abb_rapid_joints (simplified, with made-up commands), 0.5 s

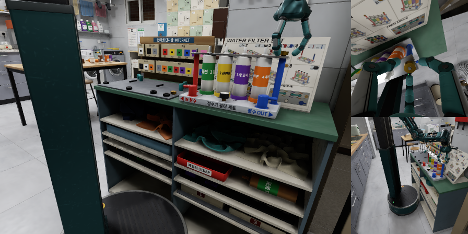R joints 24 35 64 40 -97 95, 554 -132 974, 0 0 -100, -39 -92 0, 47, tips 0 -32 153, 28 16 153, -28 16 153. Torso joints 825. Base. Camera -57 -603 983, 39 85 -35, 91 -41 2
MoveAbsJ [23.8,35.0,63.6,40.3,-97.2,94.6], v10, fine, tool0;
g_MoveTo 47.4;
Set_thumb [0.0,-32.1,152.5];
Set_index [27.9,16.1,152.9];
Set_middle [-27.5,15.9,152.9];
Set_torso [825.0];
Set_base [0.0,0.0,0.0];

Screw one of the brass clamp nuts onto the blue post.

MoveAbsJ [22.6,44.1,46.2,36.2,-108.4,67.1], v150, fine, tool0;
g_MoveTo 24.8;
Set_thumb [0.0,-20.2,151.5];
Set_index [17.6,10.1,151.7];
Set_middle [-17.3,9.9,151.7];
Set_base [0.1,0.0,0.0];
